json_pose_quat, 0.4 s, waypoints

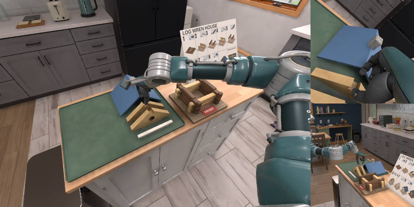R 550 -111 1033, 0 0 -100, 98 19 0, 18, tips 15 24 124, 15 70 126, 6 44 74, -10 40 66, -21 39 60. Base. Head -18 46. Camera 130 -28 1451, 65 -21 -73, -31 -95 0
{"arm": {"position": [0.550, -0.111, 1.033], "rotation": [0.002, -0.636, -0.772, 0.000], "gripper": 0.018, "thumb": [0.015, 0.024, 0.124], "index": [0.015, 0.070, 0.126], "middle": [0.006, 0.044, 0.074], "ring": [-0.010, 0.040, 0.066], "little": [-0.021, 0.039, 0.060]}, "base": [0.000, 0.000, 0.000], "head": [-0.314, 0.809]}

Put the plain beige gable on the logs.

{"arm": {"position": [0.554, -0.133, 1.007], "rotation": [0.002, -0.636, -0.772, -0.001], "index": [0.015, 0.069, 0.125], "middle": [0.006, 0.044, 0.075], "ring": [-0.010, 0.040, 0.065], "little": [-0.021, 0.039, 0.059]}, "head": [-0.315, 0.809]}
